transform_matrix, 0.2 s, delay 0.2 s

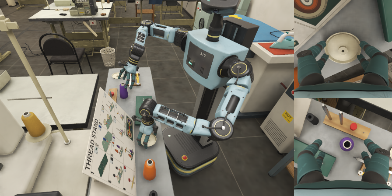R 482 -220 130, 44 2 -90, 4 -100 0, 99, tips 18 -58 131, 19 58 131, -19 58 131, -19 -57 131. L 498 163 22, 0 0 -100, -83 -56 0, 78, tips 19 47 131, 19 -47 131, -19 -47 131, -19 47 131. Base. Camera 725 631 754, -32 -68 -66, -91 42 1
right matrix: 0.896 0.045 0.442 0.482 0.038 -0.999 0.024 -0.220 0.443 -0.004 -0.897 0.130; gripper: 0.099; thumb: 0.018 -0.058 0.131; index: 0.019 0.058 0.131; middle: -0.019 0.058 0.131; ring: -0.019 -0.057 0.131
left matrix: 0.556 -0.831 -0.003 0.498 -0.831 -0.556 0.003 0.163 -0.004 0.001 -1.000 0.022; gripper: 0.078; thumb: 0.019 0.047 0.131; index: 0.019 -0.047 0.131; middle: -0.019 -0.047 0.131; ring: -0.019 0.047 0.131
base: 0.000 0.000 0.000

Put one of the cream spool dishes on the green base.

right matrix: 0.896 0.045 0.443 0.481 0.038 -0.999 0.024 -0.220 0.443 -0.005 -0.896 0.131; gripper: 0.100; ring: -0.019 -0.058 0.131
left matrix: 0.110 -0.994 0.001 0.494 -0.994 -0.110 0.001 0.113 -0.001 -0.001 -1.000 0.067; gripper: 0.063; thumb: 0.019 0.038 0.131; index: 0.019 -0.032 0.131; middle: -0.019 -0.031 0.131; ring: -0.019 0.032 0.131
